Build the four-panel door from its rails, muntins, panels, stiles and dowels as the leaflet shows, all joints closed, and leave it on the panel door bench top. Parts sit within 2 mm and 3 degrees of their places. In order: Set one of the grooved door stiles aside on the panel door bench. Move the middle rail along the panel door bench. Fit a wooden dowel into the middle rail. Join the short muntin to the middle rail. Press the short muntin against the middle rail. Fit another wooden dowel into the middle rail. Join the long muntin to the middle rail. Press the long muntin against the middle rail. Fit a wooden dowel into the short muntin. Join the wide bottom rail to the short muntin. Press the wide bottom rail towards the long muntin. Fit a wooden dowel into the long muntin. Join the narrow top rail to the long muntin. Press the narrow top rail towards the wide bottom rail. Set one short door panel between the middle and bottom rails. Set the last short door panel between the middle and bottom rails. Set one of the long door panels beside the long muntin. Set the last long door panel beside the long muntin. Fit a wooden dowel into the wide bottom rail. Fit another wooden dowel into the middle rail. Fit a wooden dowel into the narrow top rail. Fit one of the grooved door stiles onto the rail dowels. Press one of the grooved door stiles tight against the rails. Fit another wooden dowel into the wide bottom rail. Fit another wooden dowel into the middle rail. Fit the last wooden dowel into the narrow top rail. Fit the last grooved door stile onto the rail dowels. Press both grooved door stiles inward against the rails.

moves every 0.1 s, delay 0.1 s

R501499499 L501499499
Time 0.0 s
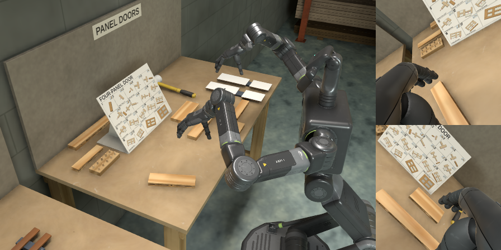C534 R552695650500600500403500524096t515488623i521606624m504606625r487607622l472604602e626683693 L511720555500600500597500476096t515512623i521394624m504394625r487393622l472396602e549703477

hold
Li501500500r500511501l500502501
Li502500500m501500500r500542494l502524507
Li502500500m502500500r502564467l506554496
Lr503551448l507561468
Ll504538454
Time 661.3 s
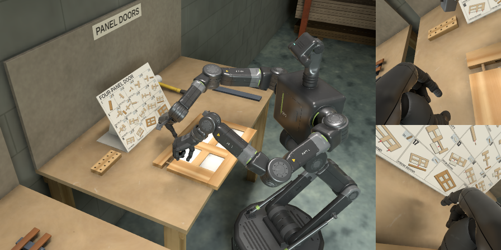C534 R480758613516596522433494574072t515488623i515605624m506544575r490540566l479539560e532702650 L499742543500600500600500491014t515474624i515432625m506457574r490460566l478461560e585726505

hold
hold
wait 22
R502499501499496500500t500511502i500488502 L506500503500504501500t500496500i500504500
R502499502497492499500t500517502i500483502 L512502505499509501500
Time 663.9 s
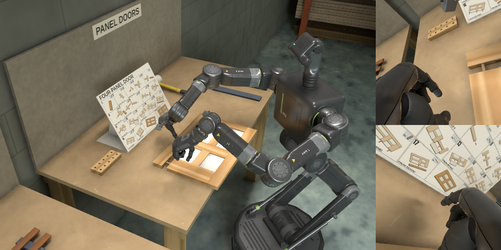C534 R480758612516596522433494574072t515488623i515605624m506544575r490540566l479539560e532702650 L499742543500600500600500490014t515474624i515432625m506457574r490460566l478461560e585726505

R503499503495487499500t500516501i500484501 L518504508499514502500t500496500i500505500
R504498503495484499500t500511500i500488500 L521504510499517503500t500496500i500505500
R504498503494482499500t500510500i500488500 L524505511499519503500t500501500i500501500
R503498503494481499500t500513500i500488500 L525506510499519502500t501494498i501507498m500500499r500500499l501500499
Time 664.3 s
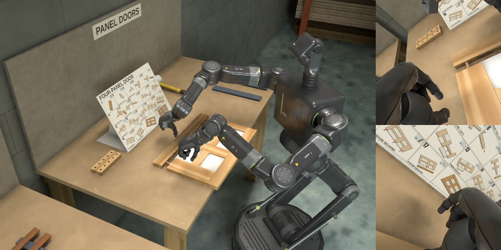C534 R481758613513597518418500557041t515508625i515583625m506544575r490540566l479539560e532701661 L507744547496600499594503467006t515469624i516439625m506457574r490460566l478461560e590730501

R503499503494481499500t500512500i500488500 L525506511499520502500t500499500i500501500m499500500r499500500l501500500
R504499503494481499500t500510500i500488500 L524505511499520503500t500497499i500504499r500500499l500500499
R504499503493481498500t500509500i500488500e505498527 L524506510499519503500t500492498i501508497m500500498r500500498l500500498
R504498503493481498500t500509500i500489500 L524506510499519502500t502484495i503516494m501500497r500500497
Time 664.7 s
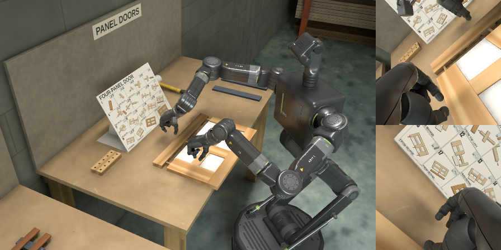C534 R482758614510599513406506533020t515521625i515568626m506544574r490540566l479539560e533700672 L516747552492600498581506442000t515465623i516444624m506457574r490460565l479461559e596734497

R503498503494481499500t500511500i500494500 L525506511498520502500t501488496i502511496r500500497l501500497
R503499503494482499500t500503499i500496499 L524505511499520502500t501494498i501505498m500500497r500500497
R503499503494482499500t501512497i502486496m500500498r500500498l500501498 L524506511499520502500t499507503i498491503m500500503r500500502l500500502
R503499504493482498500t500503500i500499500m499500500r500500499l500501500 L524506510499519503500t499508502i498490503m500500502r500499503l500500502
